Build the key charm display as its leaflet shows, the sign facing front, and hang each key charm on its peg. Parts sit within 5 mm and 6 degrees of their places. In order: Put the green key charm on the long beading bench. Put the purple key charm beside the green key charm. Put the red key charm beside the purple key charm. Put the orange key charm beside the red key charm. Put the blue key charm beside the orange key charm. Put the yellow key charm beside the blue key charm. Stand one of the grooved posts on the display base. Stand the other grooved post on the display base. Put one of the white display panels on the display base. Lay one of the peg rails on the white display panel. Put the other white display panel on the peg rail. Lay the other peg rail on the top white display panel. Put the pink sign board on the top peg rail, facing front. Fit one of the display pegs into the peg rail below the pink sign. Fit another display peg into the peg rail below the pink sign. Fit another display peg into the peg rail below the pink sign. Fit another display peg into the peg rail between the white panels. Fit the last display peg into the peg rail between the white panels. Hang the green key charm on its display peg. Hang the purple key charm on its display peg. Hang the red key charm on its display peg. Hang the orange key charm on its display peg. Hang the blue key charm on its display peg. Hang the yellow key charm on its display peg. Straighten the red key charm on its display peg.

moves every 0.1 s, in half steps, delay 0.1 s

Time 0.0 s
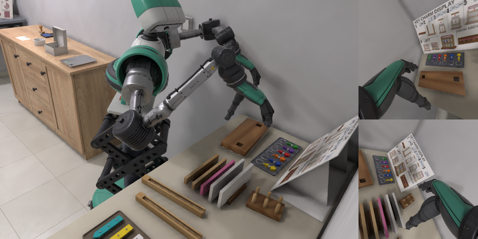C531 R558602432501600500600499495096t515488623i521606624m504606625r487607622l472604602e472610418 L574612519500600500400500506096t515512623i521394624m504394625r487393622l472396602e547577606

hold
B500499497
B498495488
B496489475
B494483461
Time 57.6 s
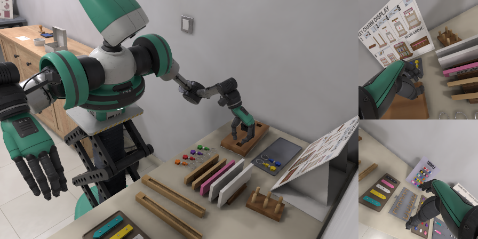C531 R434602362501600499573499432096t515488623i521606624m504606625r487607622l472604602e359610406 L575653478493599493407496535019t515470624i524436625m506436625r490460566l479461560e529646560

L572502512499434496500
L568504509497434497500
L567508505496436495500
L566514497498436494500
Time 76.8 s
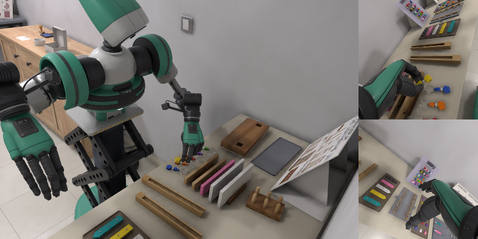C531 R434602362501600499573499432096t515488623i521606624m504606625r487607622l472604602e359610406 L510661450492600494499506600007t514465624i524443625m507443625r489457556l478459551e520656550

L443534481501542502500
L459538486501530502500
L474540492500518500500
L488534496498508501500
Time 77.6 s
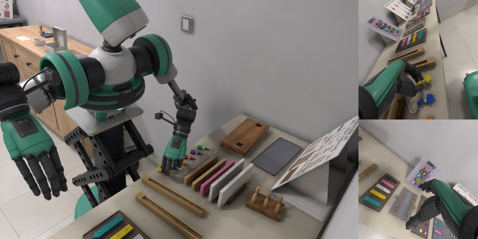C531 R434602362501600499573499432096t515488623i521606624m504606625r487607622l472604602e359610406 L498672447491600497528506596007t514465624i524443625m507443625r489457556l478459551e518657549

hold
Lt501491497
hold
Lt501493498i499503499m500504498
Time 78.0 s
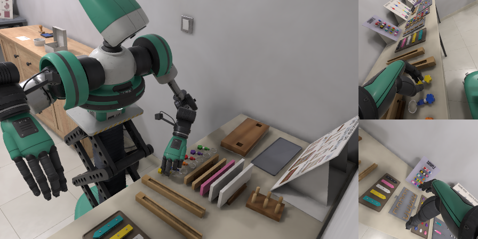C531 R434602362501600499573499432096t515488623i521606624m504606625r487607622l472604602e359610406 L498672447491600497528506596007t514465625i524443625m506443625r490457556l478459551e518657549

hold
L501504502t501491497m500505497
L499508503498502501500i499504498
L499514503496502501500
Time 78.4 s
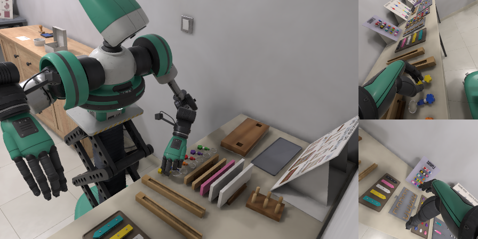C531 R434602362501600499573499432096t515488623i521606624m504606625r487607622l472604602e359610406 L498673447491600497528506596007t514465625i523443625m507443625r490457556l478459551e518657549

L498516501m499504498
L498514501
L498508501
L500504500
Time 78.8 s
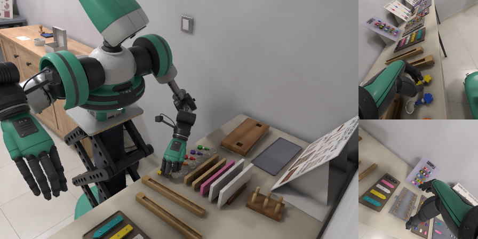C531 R434602362501600499573499432096t515488623i521606624m504606625r487607622l472604602e359610406 L498676447490599495529507595007t514465624i523443625m506443624r490457556l478459551e517657551

hold
hold
hold
Lt500495499i500502500m500502500
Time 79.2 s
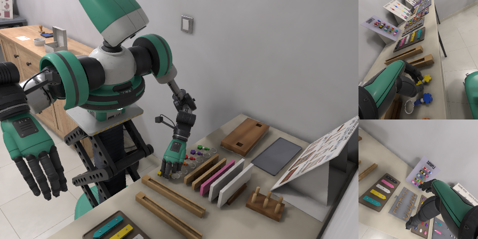C531 R434602362501600499573499432096t515488623i521606624m504606625r487607622l472604602e359610406 L498676447490599495529507595007t514465624i523443625m506443624r490457556l478459551e517657551

Lt501500500i500501500m500501500
Lt500501500i500499500m500499500
Lt500502500i500498500m500498500
Lt500502500i500497500m500497500
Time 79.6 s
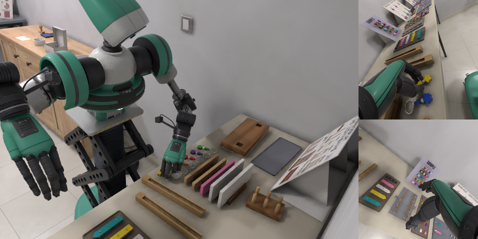C531 R434602362501600499573499432096t515488623i521606624m504606625r487607622l472604602e359610406 L498676447490599495529507595010t514467625i524442625m506441625r490457556l478459551e517657551

Lt500502500i500497500m500497500
Lt500504500i500496500m500496500r500501504l500500502
Lt501503500i500496500m500496500l500501503
Lr500502507l501502506
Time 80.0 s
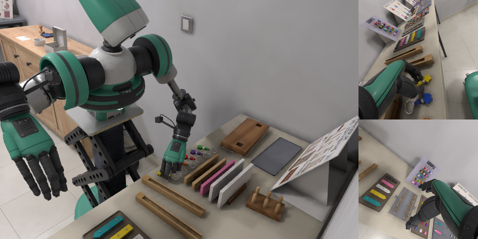C531 R434602362501600499573499432096t515488623i521606624m504606625r487607622l472604602e359610406 L498676447490599495529507595018t514471625i524437625m506437625r490458559l478459553e517657551

hold
L500498500r500499503l500500503
L500494500r500500502l500500502
L498484501r500500502
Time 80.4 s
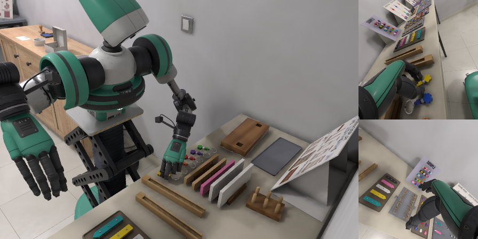C531 R434602362501600499573499432096t515488623i521606624m504606625r487607622l472604602e359610406 L498676447490599495529507595020t515471625i524436625m506436625r490458563l478460557e517657551

L496474499501500502500r500501503
L485462494504496505500r500501501l501500501
L470450487510492511500r500501501l501500501
L451442479518486515500
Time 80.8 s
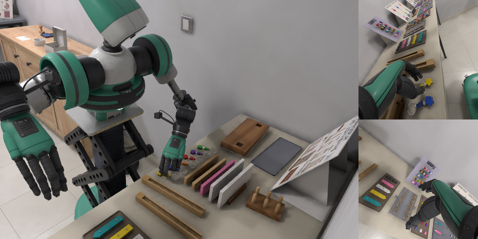C531 R434602362501600499573499432096t515488623i521606624m504606625r487607622l472604602e359610406 L495669446487599498526506596020t515471625i524436625m506436625r490460566l479461559e518657546

L432440474526480521500i500499500
L423442473532472521500
L424448475537466517500e486482395
L433458483540462512500e506466405
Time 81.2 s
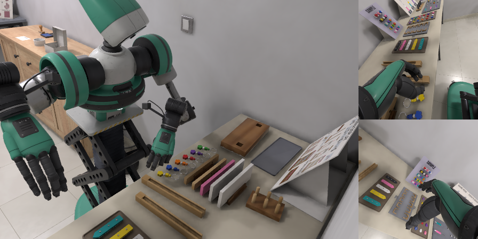C531 R434602362501600499573499432096t515488623i521606624m504606625r487607622l472604602e359610406 L480657441472595515509487599021t515471625i524435625m506436625r490460566l479461559e515657526

L449468492539458504500e519456420
L468478498537454498500e528450433
L483482499533452491500e536440444
L498488501529450486500e543434452
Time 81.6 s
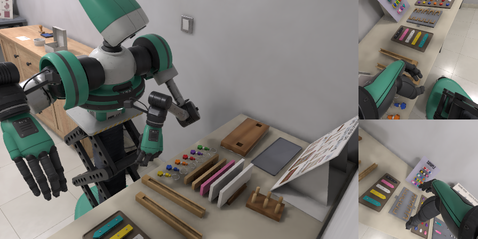C531 R434602362501600499573499432096t515488623i521606624m504606625r487607622l472604602e359610406 L472652441465589529479462590021t515471625i524435625m506436625r490460566l479461559e520646511

L509492503523448482500e544430460
L523494505520446478500e544426466
L531494504517446475500e538422470
L537492504513446475500e538418475
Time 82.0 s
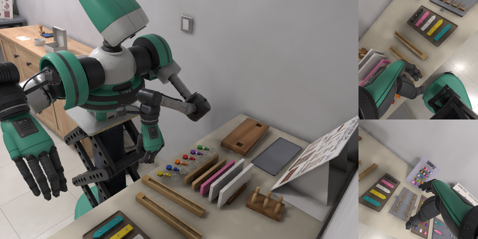C531 R434602362501600499573499432096t515488623i521606624m504606625r487607622l472604602e359610406 L475651442467589530443456569021t515471625i524435625m506436625r490460566l479461559e529632504

L544488504507446472500e540406480
L553484506503446472500e537398485
L561478505501446470500e533394491
L563478504496448470500e523396494
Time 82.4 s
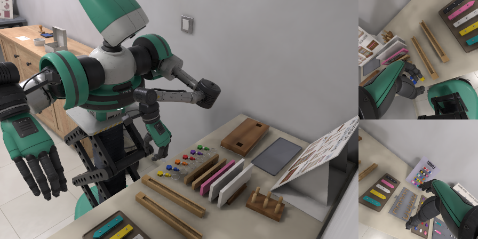C531 R434602362501600499573499432096t515488623i521606624m504606625r487607622l472604602e359610406 L486649443475594522414468540021t515471625i524435625m506436625r490460566l479461559e536612501

L563478504495450468500e515400495
L556480504495454472500e504412494
L547484503496460476500e498428494
L534486501498470482500e496446495
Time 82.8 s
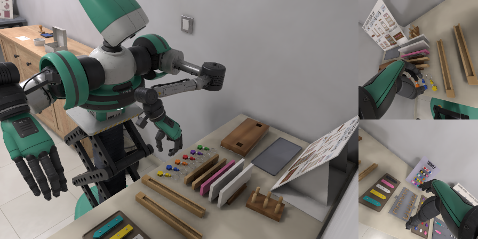C531 R434602362501600499573499432096t515488623i521606624m504606625r487607622l472604602e359610406 L498645443489599513401487510021t515471625i524435625m506436625r490460566l479461559e538594501

L522492501500482487500e494466494
L511496502500490494500e497484497
hold
hold
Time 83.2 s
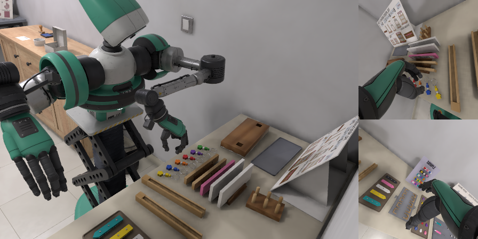C531 R434602362501600499573499432096t515488623i521606624m504606625r487607622l472604602e359610406 L501644443494599511400493501021t515471625i524435625m506436625r490460566l479461559e537589500

L500498500
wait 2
B500493505
B500482514
B500470524
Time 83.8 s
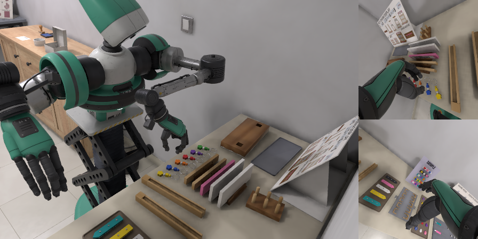C531 R434601361500600499574499433096t515488623i521606624m504606625r487607622l472604602e359610403 L501644444493599511400493500021t515471625i524435625m506436625r490460566l479461559e535589499

B500461532
B501454537
B501451539
B501454537
